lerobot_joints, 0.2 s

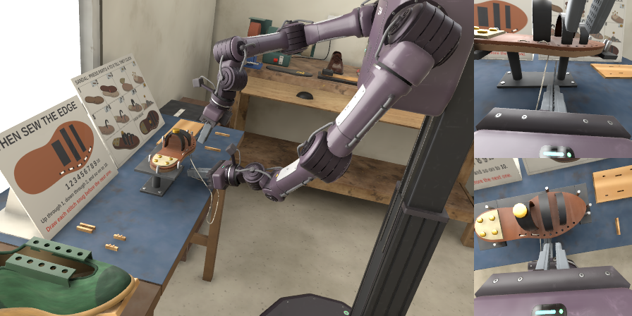R joints 65 15 -81 78 -77 -40 -29, 536 -18 148, 31 -3 -95, -8 -100 0, 10. L joints 24 7 -89 51 55 -19 -128, 554 -1 33, 96 -13 -25, -14 -99 0, 1. Torso joints 861. Base. Camera 269 1064 646, 13 -89 -44, -97 -21 14
{"right_j1.pos": 65.0, "right_j2.pos": 14.5, "right_j3.pos": -81.3, "right_j4.pos": 78.0, "right_j5.pos": -77.2, "right_j6.pos": -40.5, "right_j7.pos": -29.3, "right_grip.pos": 9, "left_j1.pos": 23.6, "left_j2.pos": 6.7, "left_j3.pos": -88.9, "left_j4.pos": 51.2, "left_j5.pos": 55.3, "left_j6.pos": -18.7, "left_j7.pos": -128.2, "left_grip.pos": 1, "t1.pos": 861.1, "forward.pos": 0.0, "left.pos": 0.0, "turn_left.pos": 0.0}

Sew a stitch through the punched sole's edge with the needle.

{"right_j1.pos": 65.0, "right_j2.pos": 11.6, "right_j3.pos": -82.2, "right_j4.pos": 73.2, "right_j5.pos": -74.5, "right_j6.pos": -40.2, "right_j7.pos": -31.9, "right_grip.pos": 9, "left_j1.pos": 23.9, "left_j2.pos": 6.4, "left_j3.pos": -88.6, "left_j4.pos": 50.6, "left_j5.pos": 54.8, "left_j6.pos": -18.6, "left_j7.pos": -127.9, "left_grip.pos": 0, "t1.pos": 861.6, "forward.pos": 0.1, "left.pos": 0.0, "turn_left.pos": 0.0}
